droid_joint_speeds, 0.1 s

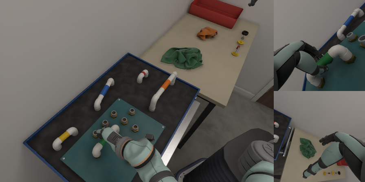R joints 156 42 -93 71 -103 113 -156, 433 5 403, 0 -1 -100, 100 0 0, 81, tips 13 -10 103, 18 89 104, 3 90 105. L joints 81 136 -99 123 38 -31 94, 376 593 52, 34 19 -92, -80 -45 -39, 18, tips 13 -23 105, 18 -53 105, 3 -53 105. Torso joints 235. Base. Camera 129 637 645, 53 -32 -79, -44 -90 7

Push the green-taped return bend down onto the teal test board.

[0.00, 0.00, 0.00, 0.00, 0.00, 0.00, 0.00, 0.00, 0.000, 0.000, 0.000, 0.000, 0.000, 0.000, 0.000, 0.000, 0.000, 0.10, -0.03, -0.16, 0.01, -0.19, -0.02, 0.14, 0.96, 0.000, 0.000, 0.000, 0.000, 0.000, 0.000, 0.000, 0.000, 0.000, 0.000, 0.000, 0.000, 0.00]
